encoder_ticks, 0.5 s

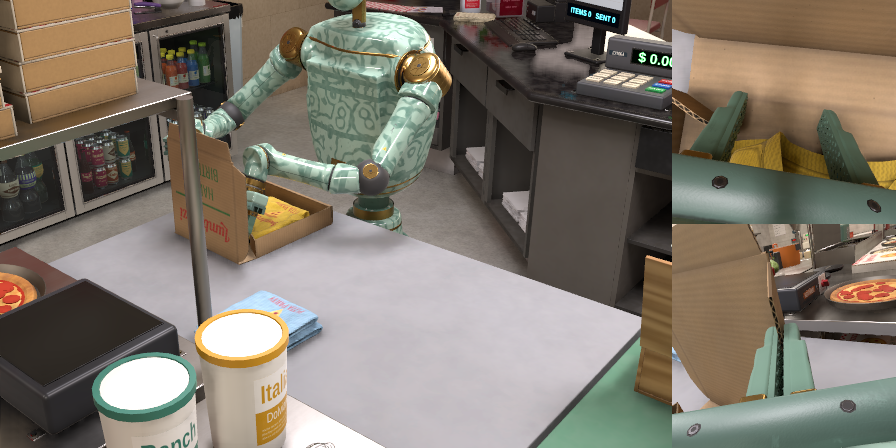R joints 35 38 -37 103 29 -11 22, 611 -139 1057, 82 57 6, 57 -82 2, 3. L joints 53 8 -62 84 46 -108 86, 573 45 875, 55 12 -82, -5 -98 -18, 60. Torso joints 342. Base. Camera 1730 1556 1810, -64 -64 -43, -70 71 -1
2445,2478,1624,3224,2378,1924,2297,3,2653,2139,1340,3001,2570,819,3029,60,342,0,0,2048

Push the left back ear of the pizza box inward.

2450,2379,1700,3327,2416,1441,2466,4,2652,2138,1338,2997,2566,822,3031,60,342,0,0,2048
